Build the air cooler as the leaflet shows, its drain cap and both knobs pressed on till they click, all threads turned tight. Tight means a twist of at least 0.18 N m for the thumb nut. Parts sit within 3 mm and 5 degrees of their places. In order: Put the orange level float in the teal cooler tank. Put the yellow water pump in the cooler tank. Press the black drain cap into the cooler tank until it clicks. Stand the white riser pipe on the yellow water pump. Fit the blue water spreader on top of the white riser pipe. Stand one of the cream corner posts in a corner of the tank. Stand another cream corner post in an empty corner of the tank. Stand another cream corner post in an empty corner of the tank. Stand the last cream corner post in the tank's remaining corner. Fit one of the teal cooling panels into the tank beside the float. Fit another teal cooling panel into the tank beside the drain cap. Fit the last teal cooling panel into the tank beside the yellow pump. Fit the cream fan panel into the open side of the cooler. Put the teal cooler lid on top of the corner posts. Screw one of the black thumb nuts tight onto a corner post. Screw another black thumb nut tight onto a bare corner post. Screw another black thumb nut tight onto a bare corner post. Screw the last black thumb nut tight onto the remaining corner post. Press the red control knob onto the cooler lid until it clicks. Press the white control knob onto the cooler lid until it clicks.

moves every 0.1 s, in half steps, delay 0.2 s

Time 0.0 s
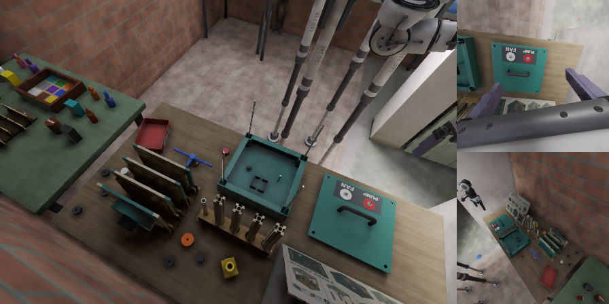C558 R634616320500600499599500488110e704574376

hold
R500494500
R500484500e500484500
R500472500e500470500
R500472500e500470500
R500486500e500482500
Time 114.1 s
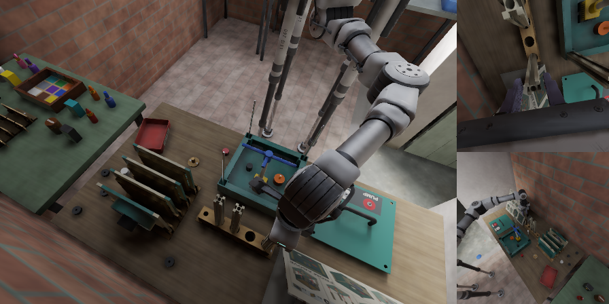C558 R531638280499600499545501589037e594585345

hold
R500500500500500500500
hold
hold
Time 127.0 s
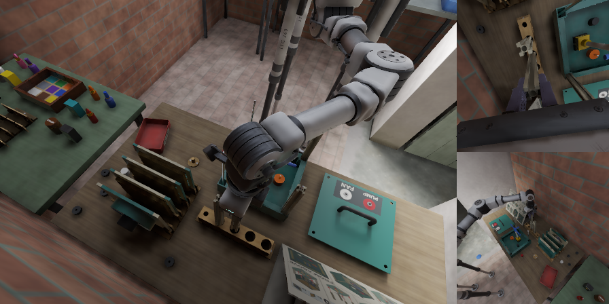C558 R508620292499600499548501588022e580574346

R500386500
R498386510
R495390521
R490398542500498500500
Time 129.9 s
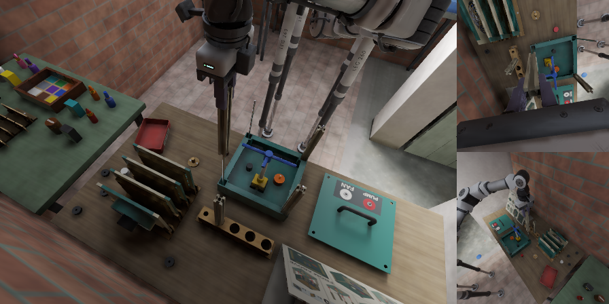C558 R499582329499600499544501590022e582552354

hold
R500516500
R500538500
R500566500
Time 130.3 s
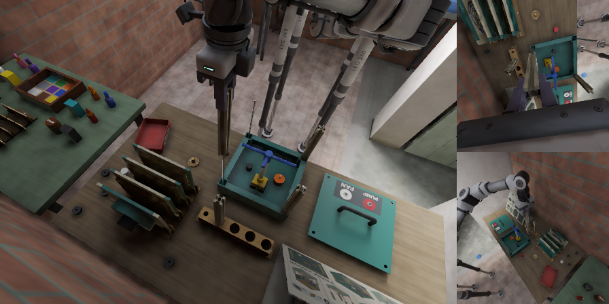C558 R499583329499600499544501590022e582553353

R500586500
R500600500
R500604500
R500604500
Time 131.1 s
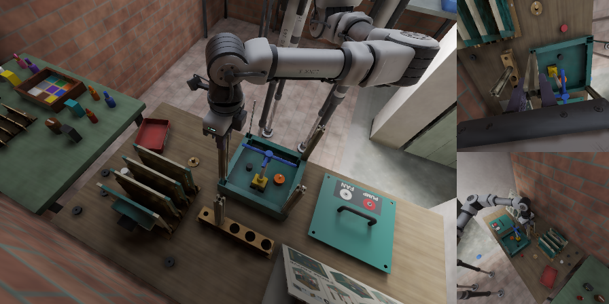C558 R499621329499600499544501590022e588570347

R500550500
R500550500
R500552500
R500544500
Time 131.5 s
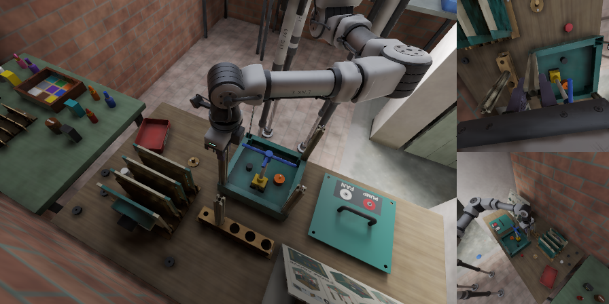C558 R499633329499600499544501590022e588575346

R500530500500500500512
R500514500
hold
hold
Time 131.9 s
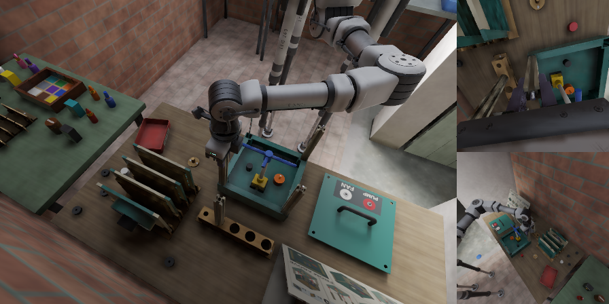C558 R499640329499600499544501590026e588579345

hold
hold
hold
R500480500
R500458500
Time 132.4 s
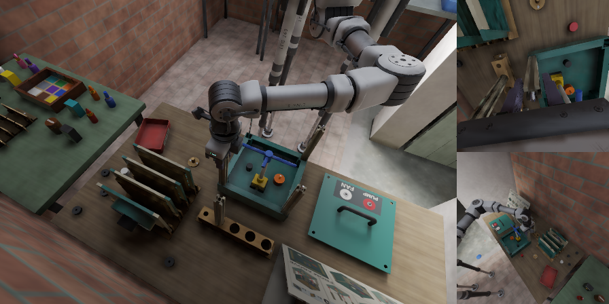C558 R499640329499600499544501590034e588579345

R500438500
R500430497500500500503
R499440484
R497460467
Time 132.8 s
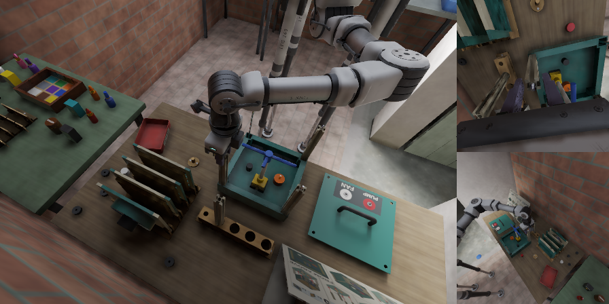C558 R499628329499600499544501590034e588573346

R494478440
R491488416
R490492400
R490494398500502500500
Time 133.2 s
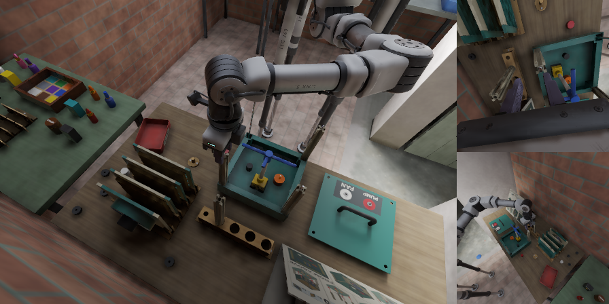C558 R498622320499600499544501590037e584571347

R493504412
R494516435
R496528460
R498534480
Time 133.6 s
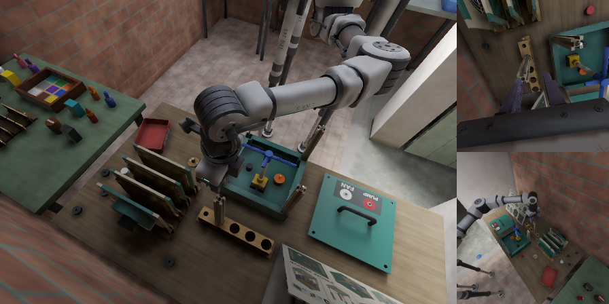C558 R496623300499600500545500589037e574574347

R500526494
hold
hold
hold
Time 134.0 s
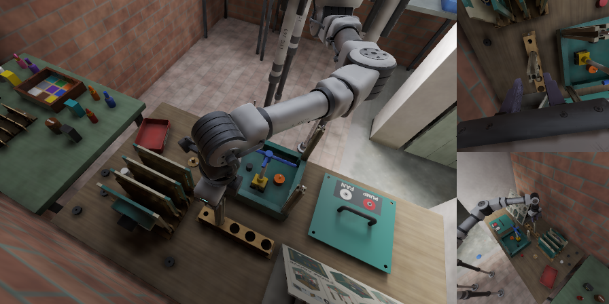C558 R496627297499600499545501589037e573576346

R500512500
R501528501
R501544501
R501548501
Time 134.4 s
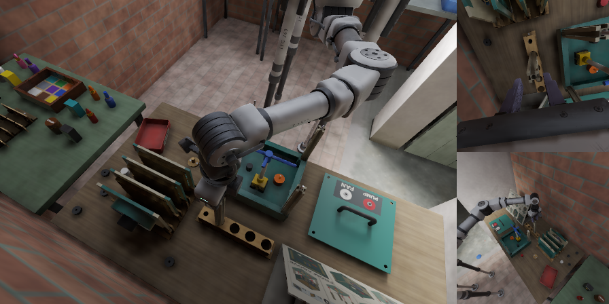C558 R496629297499600499545501589037e573578346

R500544500
R500532500
R500518500
R500508500500500500478
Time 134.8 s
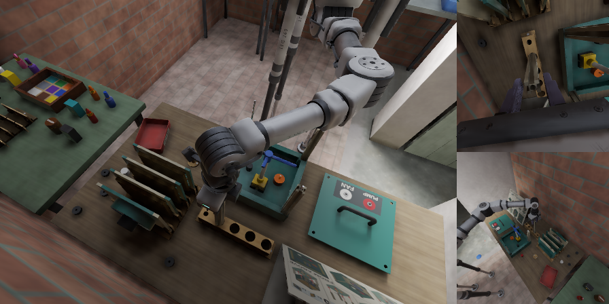C558 R496639297499600499545501589037e574582345

R500502500
hold
hold
hold
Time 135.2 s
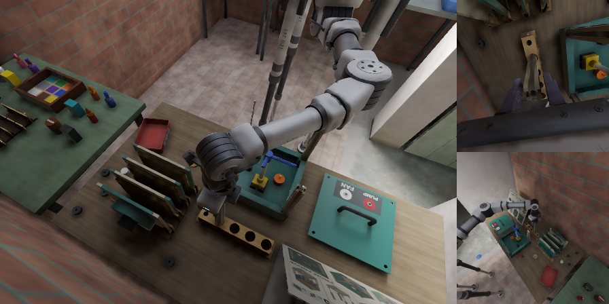C558 R496640297499600499545501589027e574582345

hold
hold
R500480500500500500490
R500456500
R500424500
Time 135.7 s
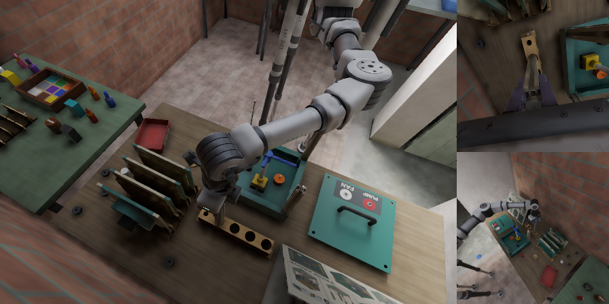C558 R496639297499600499545501589022e574582345

R500404500
R500392500
R499388501
R501386501
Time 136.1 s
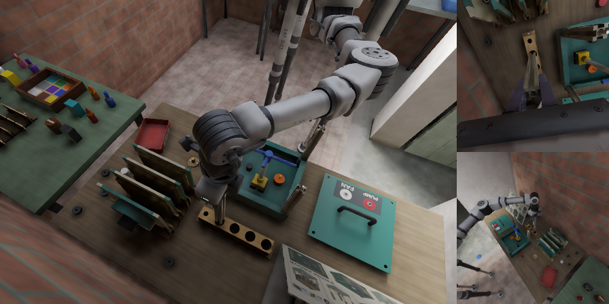C558 R496620297499600499545501589022e572573347

R503386506
R506390519
R513394535
R520408555
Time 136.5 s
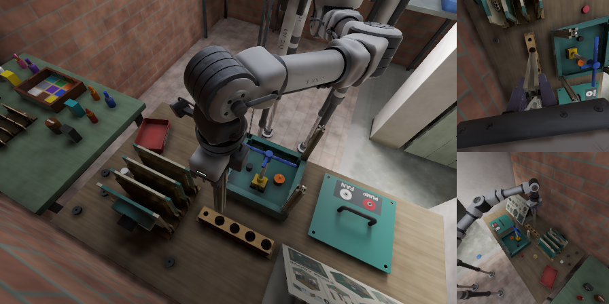C558 R497597299499600499545501589022e568562351

R527424573
R530442589
R533456598
R535468603
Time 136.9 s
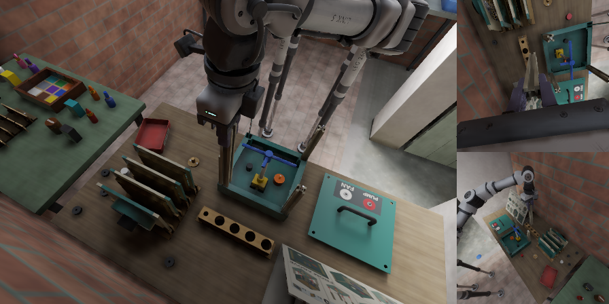C558 R502580314499600499545502589022e578553354

R536472605
R536472605
R536472605
R536472605
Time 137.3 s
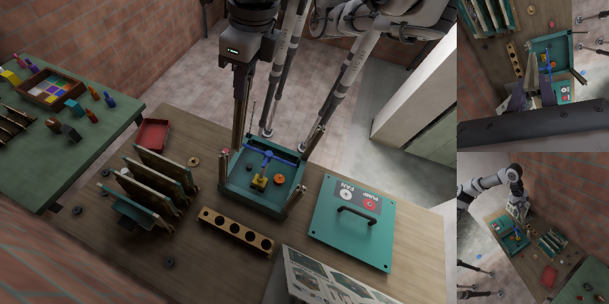C558 R510573338499600499545502589022e592547357

R536472605
R535472606
R535474606
R534482599501498499500e521502505
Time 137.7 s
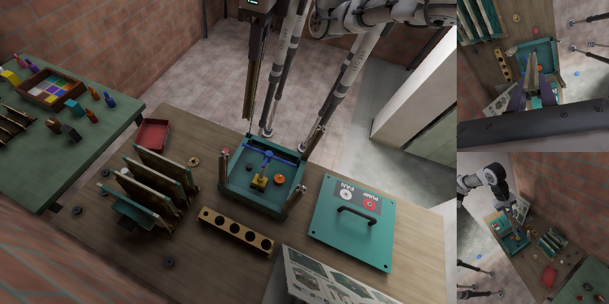C558 R516568357499600499545501589022e601542362

R530496589e512520489
R523524566
R515546546
R509552524
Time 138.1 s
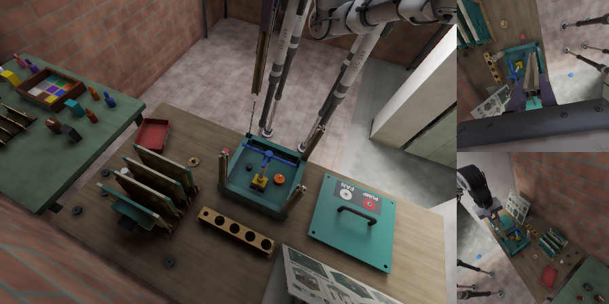C558 R522568376500600499545501590022e605543362

R504544510
R501526501
R500510500
hold
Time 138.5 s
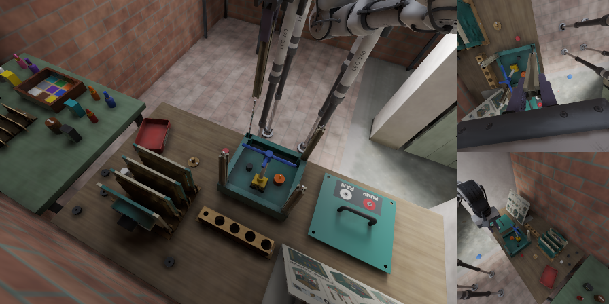C558 R523577379500600500545500590022e608547360

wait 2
R499502501
R499506501
R500510500
R500510500
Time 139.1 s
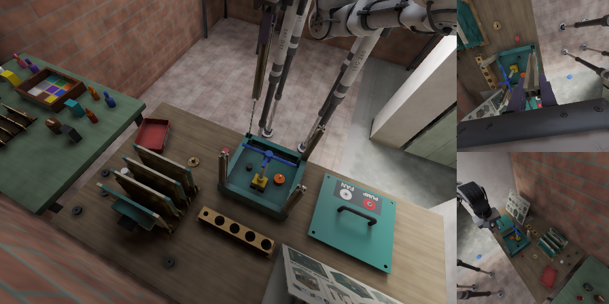C558 R523578379500600500544500590022e608547360

R500512500
R500512500
R500512500
R500510500
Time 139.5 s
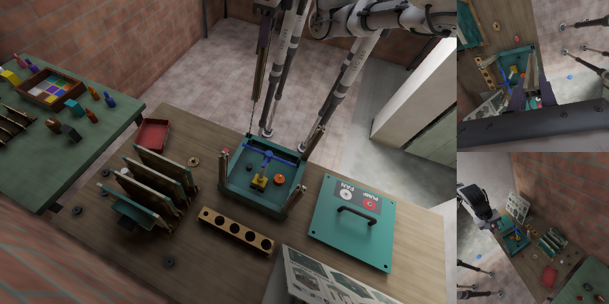C558 R523580379500600500544500590022e608548360

R500508500
R500506500
hold
hold
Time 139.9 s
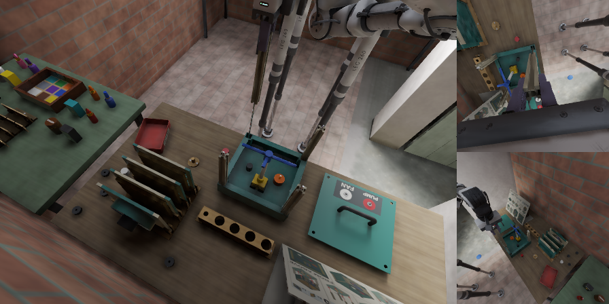C558 R523582379500600500544500590022e608549359

hold
R500516500
R500538500
R500566500
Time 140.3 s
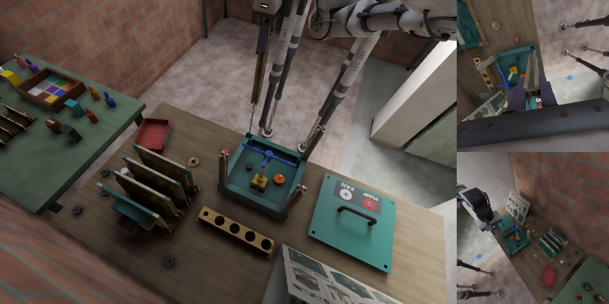C558 R523584379499600500544500590022e608549359

R500586500
R500598500
R501604501
R501604501
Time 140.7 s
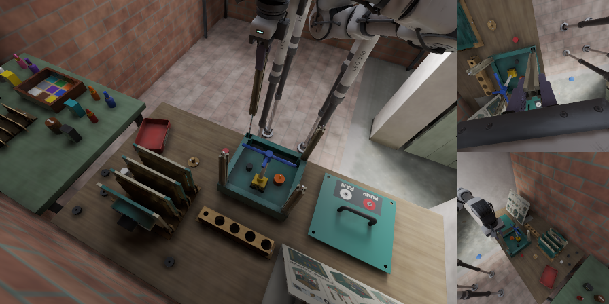C558 R523601379500600500544500590022e610556356

R500600500
R500586500
R500570500
R501554501
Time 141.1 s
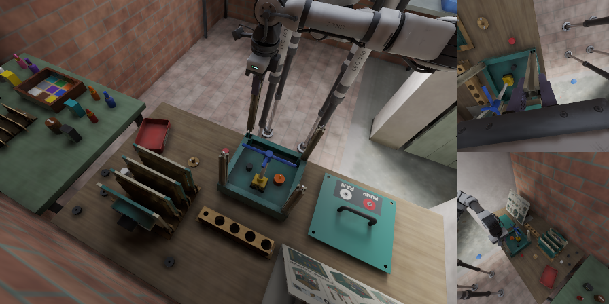C558 R523622379500600500544500590022e610565353

R500548500
R500550500
R500554500
R500544500
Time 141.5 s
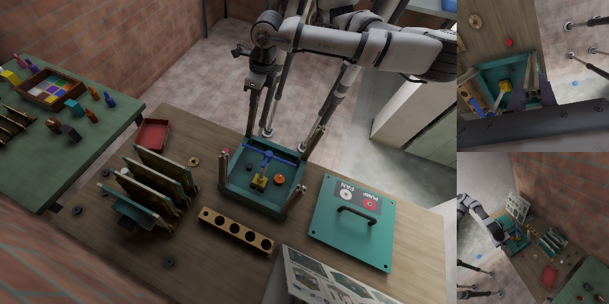C558 R523633379500600500544501590022e610569351

R500530500500500500512
R501514501
hold
hold
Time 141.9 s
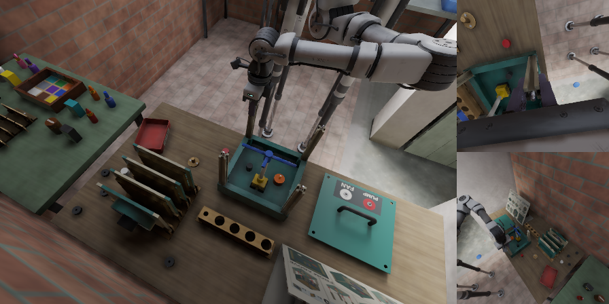C558 R523640379500600500545500590029e609573350

hold
hold
hold
hold
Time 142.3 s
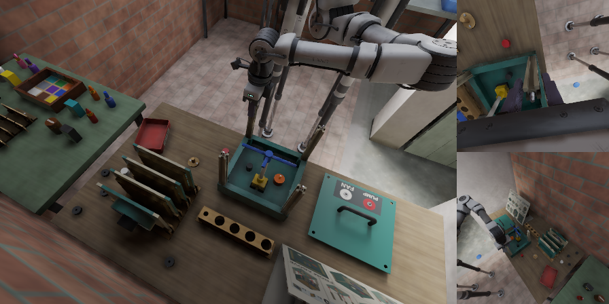C558 R523640379500600500545500590034e609572350

R500482500
R500460500
R500438500
R499430499500500500494
R489442494
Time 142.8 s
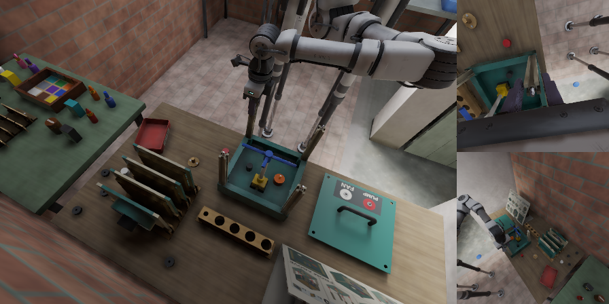C558 R523635379499600500545501590034e610569351

R475462488
R450484475
R429496462
R414502454
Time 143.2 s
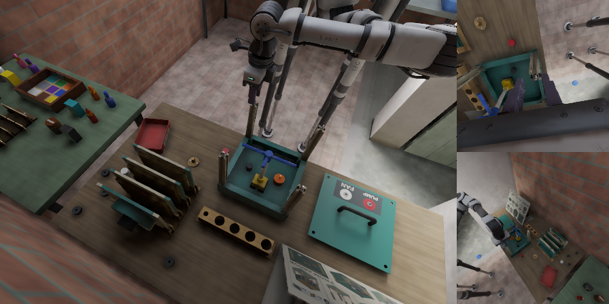C558 R520624377499600500544500590028e605565351

R406502451
R403502450
R402502449
R403502448
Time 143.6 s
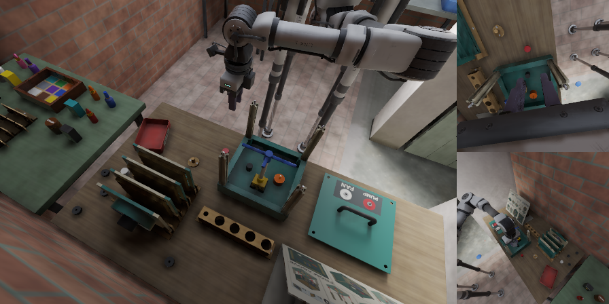C558 R502624367500600500544500590028e588566348

R403502448
R402502449
R400502448
R400502448
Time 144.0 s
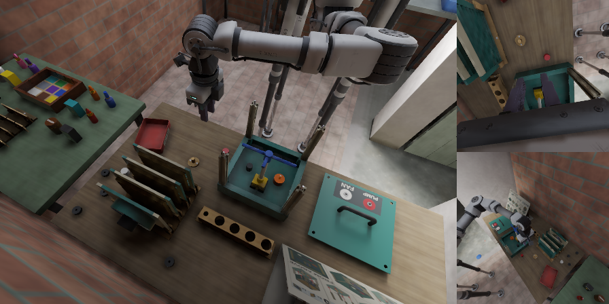C558 R482624356500600500544500590028e570568349

R403502448
R407504449
R412510451
R428528463
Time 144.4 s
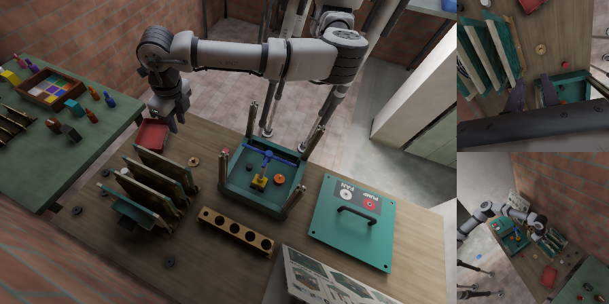C558 R459624344500600500544500590028e549572353

R450544475
R474548483
R490542493
R497526497
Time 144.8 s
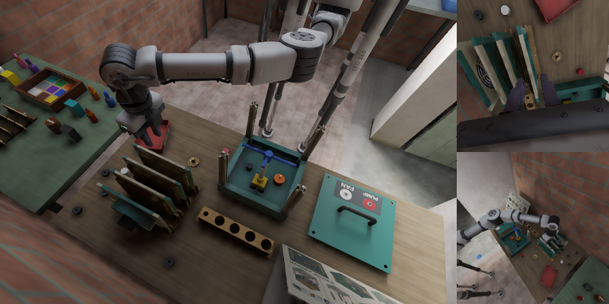C558 R448630338500600500544500590028e536577359

hold
hold
hold
R500516500
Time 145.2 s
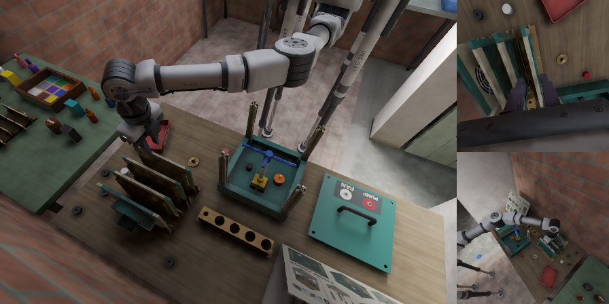C558 R448635338499600499545501590028e536579359

R500534500
R501550501
R501556501
R500552500
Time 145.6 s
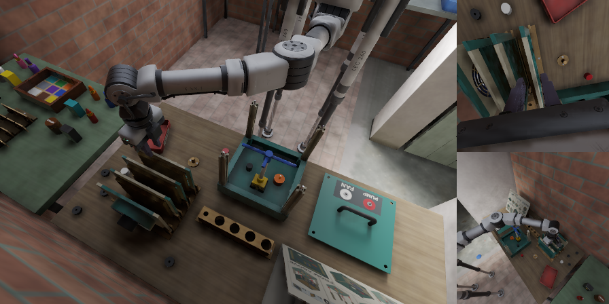C558 R448641338499600499545501590028e536582358

R500540500
R500524500
R500510500500500500472
R500502500
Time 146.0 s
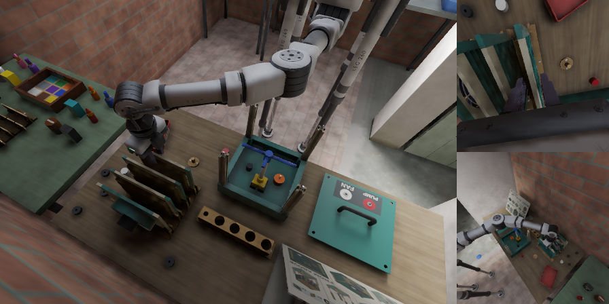C558 R448649338499600499545501590028e536586358

hold
hold
hold
hold
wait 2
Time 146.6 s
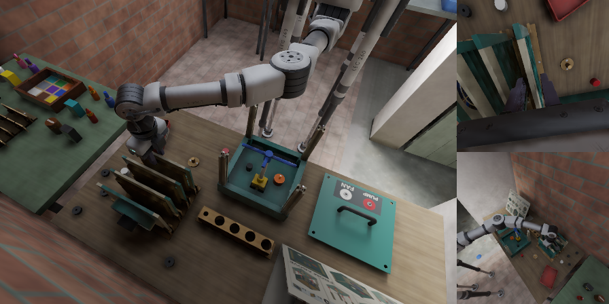C558 R448650338499600499545501590027e536586358

hold
hold
R500480500
R500456500
R500426500
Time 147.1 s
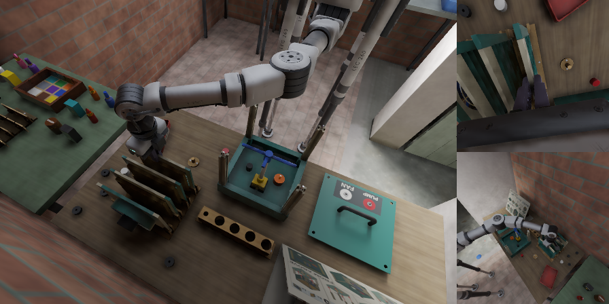C558 R448650338499600500545501589007e536586358

R500404500
R500390500
R500386500
R500386500
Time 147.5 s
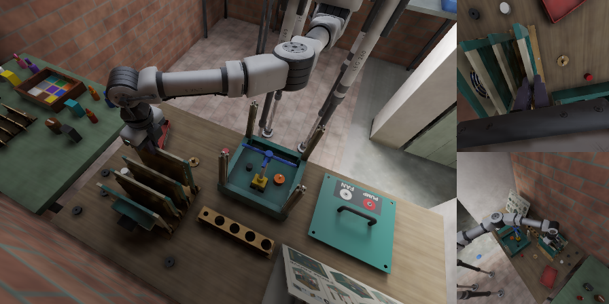C558 R448633338499600500544501590007e536577359

R503386500500502500500
R514388501500506500500
R528394498500510500500
R551406497499518501500
